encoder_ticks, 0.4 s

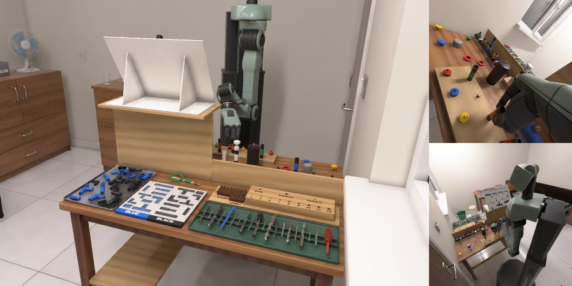R joints 38 -7 134 24 -97 -32, 425 -151 75, 0 0 -100, 100 5 0, 2, tips 20 40 148, 22 71 150, 8 53 85, -13 49 75. Torso joints 610. Base. Camera 1927 -451 642, -93 13 -35, 13 99 2
2485,1970,3573,2318,946,1684,2,20,40,148,22,71,150,8,53,85,-13,49,75,610,0,0,2048

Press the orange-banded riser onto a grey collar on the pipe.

2455,2053,3566,2325,871,1712,0,21,52,145,24,59,146,8,53,80,-13,49,71,610,0,0,2048
